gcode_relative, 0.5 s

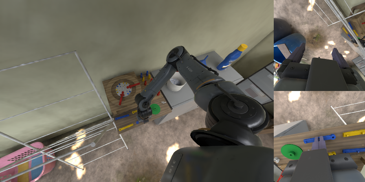R 268 -236 14, 0 1 -100, 54 84 1, 5. L 320 250 554, 0 0 -100, 0 -100 0, 94. Base. Head -55 62. Camera 197 -53 835, 27 -39 -88, -82 -58 0

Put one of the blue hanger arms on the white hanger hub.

T1 G91 G1 X1.1 Y-0.4 Z28.1 A0.0 B0.0 C1.5 S0.0
